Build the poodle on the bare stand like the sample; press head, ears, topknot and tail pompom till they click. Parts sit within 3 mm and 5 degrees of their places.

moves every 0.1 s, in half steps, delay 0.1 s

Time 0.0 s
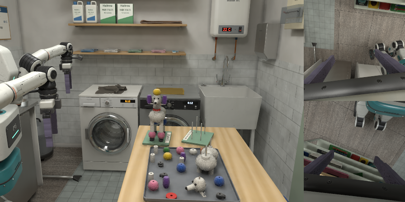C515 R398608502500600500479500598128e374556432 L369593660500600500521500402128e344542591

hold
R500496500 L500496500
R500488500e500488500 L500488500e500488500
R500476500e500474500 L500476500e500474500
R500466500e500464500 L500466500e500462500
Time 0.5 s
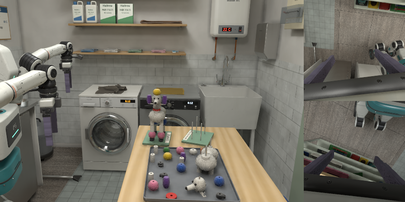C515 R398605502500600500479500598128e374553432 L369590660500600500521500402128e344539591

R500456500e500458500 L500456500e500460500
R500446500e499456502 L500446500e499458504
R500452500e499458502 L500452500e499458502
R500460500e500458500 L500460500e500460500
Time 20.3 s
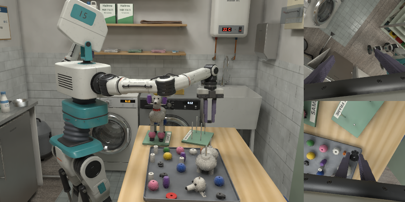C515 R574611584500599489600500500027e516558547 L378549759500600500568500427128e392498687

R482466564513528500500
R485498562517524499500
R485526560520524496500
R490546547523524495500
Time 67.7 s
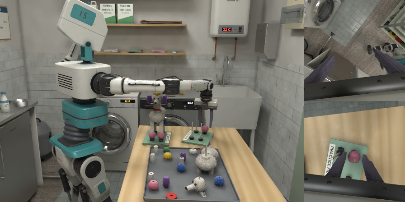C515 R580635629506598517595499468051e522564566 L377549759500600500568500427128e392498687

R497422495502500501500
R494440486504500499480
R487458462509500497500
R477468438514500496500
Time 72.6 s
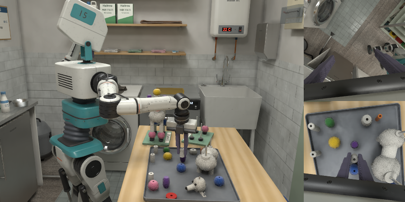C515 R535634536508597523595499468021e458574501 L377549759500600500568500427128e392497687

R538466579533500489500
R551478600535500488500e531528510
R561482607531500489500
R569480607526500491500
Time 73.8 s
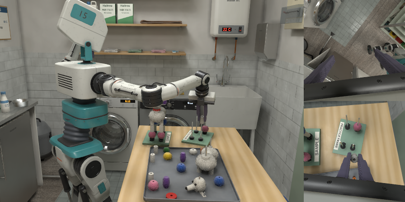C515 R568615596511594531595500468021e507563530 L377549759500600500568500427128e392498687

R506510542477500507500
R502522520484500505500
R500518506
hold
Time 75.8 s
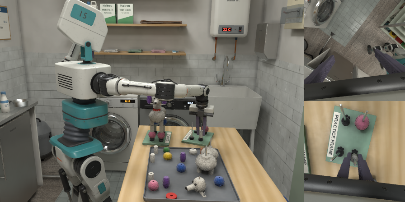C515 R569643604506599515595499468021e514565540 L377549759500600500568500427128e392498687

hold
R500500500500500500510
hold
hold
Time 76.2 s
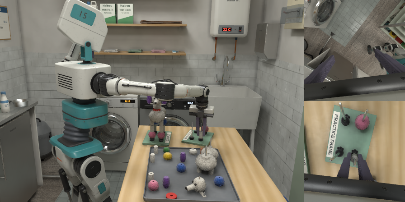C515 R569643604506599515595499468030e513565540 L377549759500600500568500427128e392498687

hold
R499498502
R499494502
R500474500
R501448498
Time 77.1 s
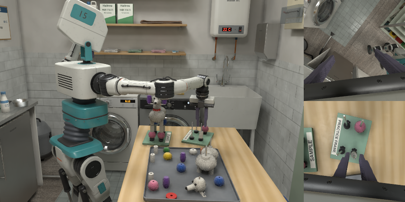C515 R569624604506599516595499470031e513562539 L377549759500600500568500427128e392498687

R477454487502466501500
R464482480504468501500
R453516471504464499500
R444542466504456499500
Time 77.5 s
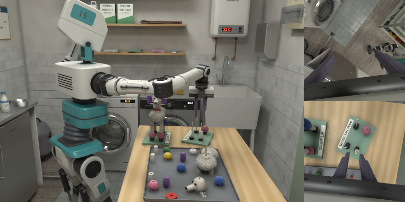C515 R563616600501598519600499496031e509563533 L377549759500600500568500427128e392498687

R431556460506448502500
R420558454507444504500
R411548451505442504500
R403534449505442504500
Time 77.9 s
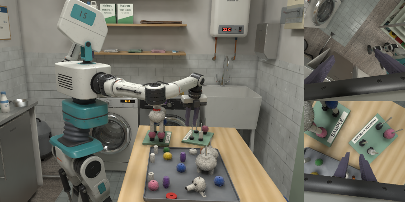C515 R547628591492597522594499534031e498567521 L378549759500600500568500427128e392498687

R397520447505442506500e440520452
R396512444505440506500e438522456
R396510442504440508500e437522459
R397514441504442508500e437520466
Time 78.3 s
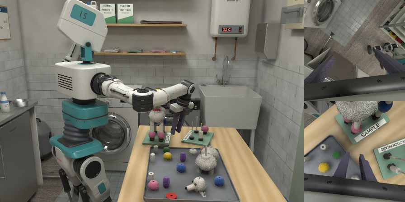C515 R525632579481596520570499572031e484571510 L377549759500600500568500427128e392498687

R408518444504448508500
R423520451502454507500
R446524464500466506500
R471524480499478504500
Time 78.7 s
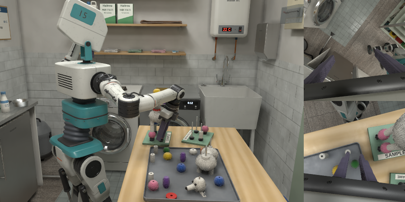C515 R506636568470595513539499592031e473573505 L377549759500600500568500427128e392498687

R488516492499488504500
hold
hold
hold
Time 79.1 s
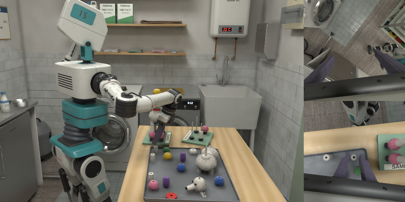C515 R504639566467594511532500595031e473573505 L378549759500600500568500427128e392498687

R500514500
R498530499500502500500
R498538499
R500540500e500508500
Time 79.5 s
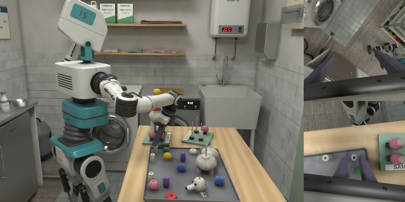C515 R503643566467594511533500595031e474572505 L377549759500600500568500427128e392498687

R500534500e502504501
R502522501e502502501
R500510500
hold
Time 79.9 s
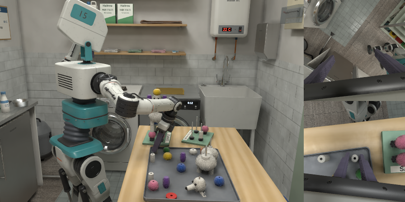C515 R503649566467594511533500595031e474573505 L377549759500600500568500427128e392498687

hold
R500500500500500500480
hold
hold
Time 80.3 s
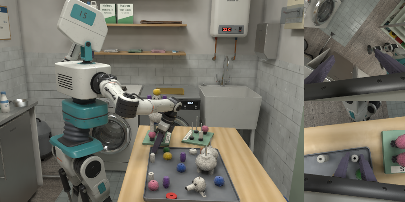C515 R503649566467594511533500595021e474573505 L377549759500600500568500427128e392498687

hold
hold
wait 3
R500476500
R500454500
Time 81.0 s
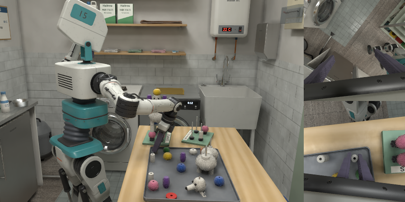C515 R503647566468594511533500595021e474573505 L378549759500600500568500427128e392498687

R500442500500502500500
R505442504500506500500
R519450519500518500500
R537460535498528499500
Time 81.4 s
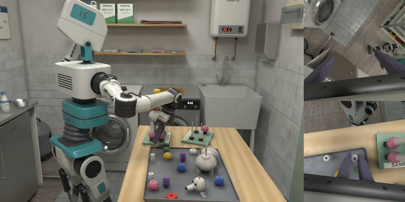C515 R505635568469594513539500592021e474573505 L377549759500600500568500427128e392498687

R560468555499538497500e553500525
R579472571499546497500
R590466574501550498500
R592460573501552498500
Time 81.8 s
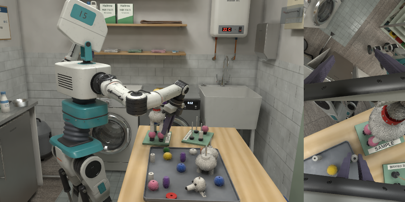C515 R521628582475595521566501575021e488571512 L378549759500600500568500427128e392498687

R593454571501552498500
R592452568501550498500
R594454569503548499500
R590462568503546499500
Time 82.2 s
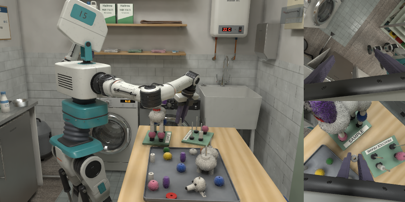C515 R541618597485594529589501545021e501566523 L377549759500600500568500427128e392498687

R580476560503538499500
R564490549503530499500
R542506532503522499500
R526518518501516498500
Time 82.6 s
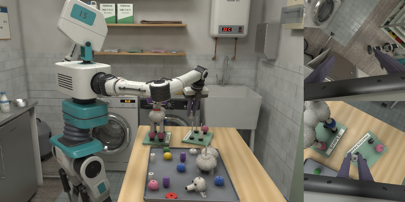C515 R555615608492594533597501523021e509563533 L378549759500600500568500427128e392498687

R513516506
hold
hold
R498500499
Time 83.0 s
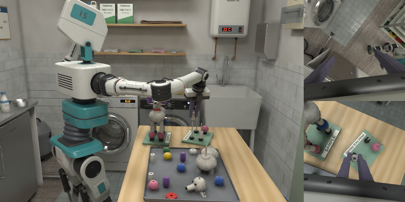C515 R557617609493594533598500519021e509563533 L377549759500600500568500427128e392498687

R498502499
R499512502502500501500
R499522504
R497522501
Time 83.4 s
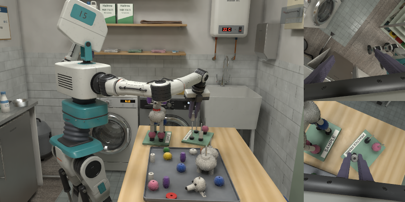C515 R557620609493594534598500519021e509564533 L377549759500600500568500427128e392498687

R500520500
R500526500e499498502
R500536500e499498502
R500550500
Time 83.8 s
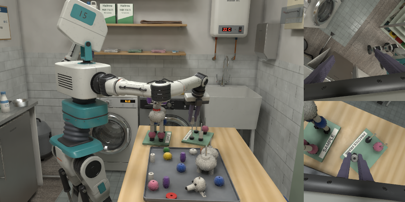C515 R557626609493594534598500519021e509564533 L377549759500600500568500427128e392498687

R499564502
R498568499
R498560499
R500544500
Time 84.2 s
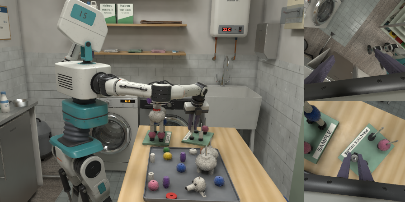C515 R557639609493594534598500519021e509566533 L378549759500600500568500427128e392498687

R500530500
R500516500
hold
hold
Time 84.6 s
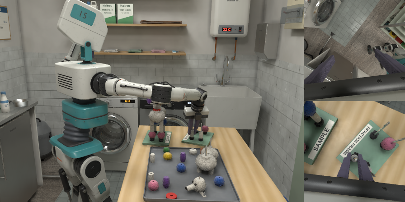C515 R557643609493594534598500519021e509567534 L377549759500600500568500427128e392498687

R499502502500500500510
R499500502
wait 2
R499498502
R500494500
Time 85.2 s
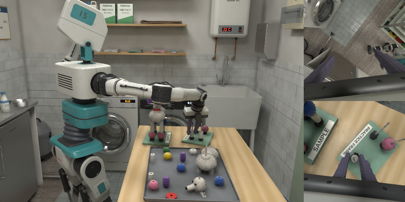C515 R556643610493594534598500519031e509567534 L377549759500600500568500427128e392498687

R500474500
R501450498
R501428498
R501418498
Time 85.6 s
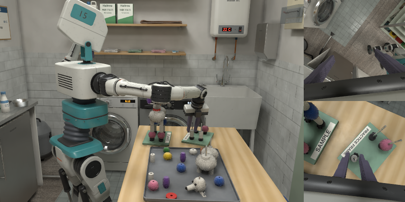C515 R556636609493594534598500519031e509565532 L377549759500600500568500427128e392498687

R498428493497506501500
R495446482496514501520
R488466457494524500500
R478484430492532500500
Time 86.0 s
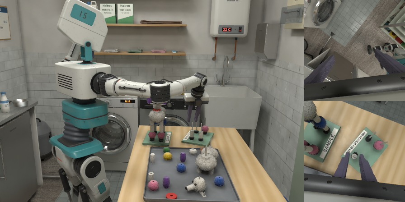C515 R556621607496594533599500512031e506565529 L378549759500600500568500427128e392498687

R469502404487542500500
R463514390487550502500
R457520382486554506500e423528438
R454520379486556506500e422534446
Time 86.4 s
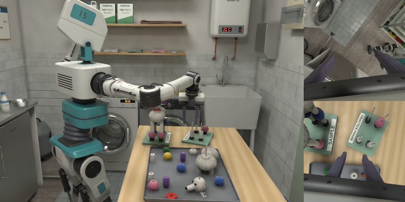C515 R549622585505597524598500478051e491569514 L377549759500600500568500427128e392498687

R452518380486556506500
R447516381485556508500
R443514382486554510500e422514467
R440510383488554511500e420518473
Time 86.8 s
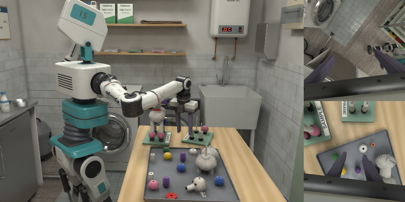C515 R538626559508599511580500440051e472574505 L377549759500600500568500427128e392498687

R438508384490556512500e417504476
R437508386491556514500e417480478
R437510386491554514500e419462483
R439512387494554513500e428460490
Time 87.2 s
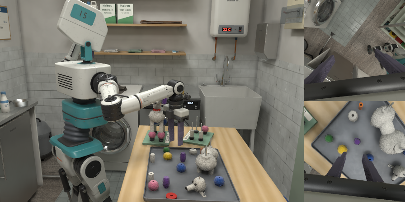C515 R524628533502600502548501412051e454572500 L377549759500600500568500427128e392497687

R443516386494554513500e437476495
R445520387496554513500e450492499
R447524387498554514500e456498501
R449526390498554514500e470498501
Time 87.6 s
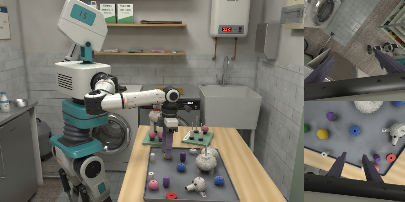C515 R512632508492600501508501400051e441569499 L377549759500600500568500427128e392498687

R455528402498548512500e483494501
R463526417499540510500e492478500
R475524440500530506500e502478501
R482522463501520504500
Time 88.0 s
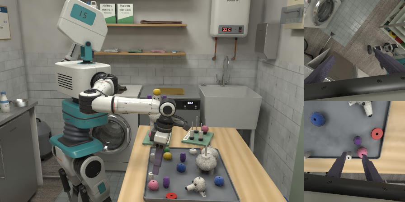C515 R502637488484599505474501403051e439566499 L377549759500600500568500427128e392497687

R493512483499510502500
hold
R500500500
hold
